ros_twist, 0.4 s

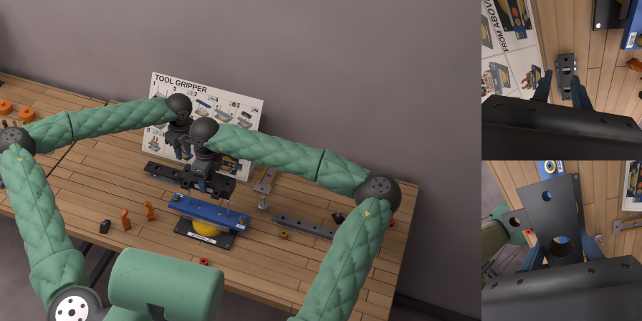R 654 181 223, -1 0 -100, 100 -1 -1, 58. L 810 343 134, 0 0 -100, -95 30 0, 33. Base. Camera -379 -325 1566, 63 24 -74, 36 -93 0

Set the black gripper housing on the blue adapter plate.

right_twist: {linear: {x: -0.001, y: 0.001, z: -0.035}, angular: {x: -0.01, y: 0.00, z: 0.01}}
right_gripper: {position: 0.048}
left_twist: {linear: {x: 0.001, y: -0.001, z: 0.000}, angular: {x: 0.00, y: 0.00, z: 0.00}}
left_gripper: {position: 0.033}
cmd_vel: {linear: {x: 0.000, y: 0.000}, angular: {z: 0.000}}
